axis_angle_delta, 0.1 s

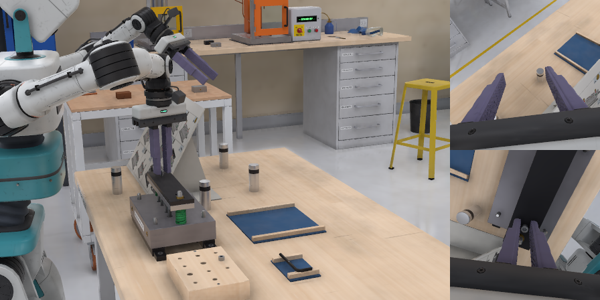R 391 -119 146, -1 0 -100, -92 -39 1, 17. L 556 192 322, 67 -37 -64, -48 -88 0, 72. Base. Camera 307 -1744 636, 14 95 -27, 99 -16 -3

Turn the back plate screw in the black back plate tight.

right position: 0.1 0.2 0.0; rotation: 0.00 0.00 1.00 26.5
left position: 0.0 0.0 0.0; rotation: -0.66 -0.37 -0.65 0.1
base: 0.0 0.0 0.0
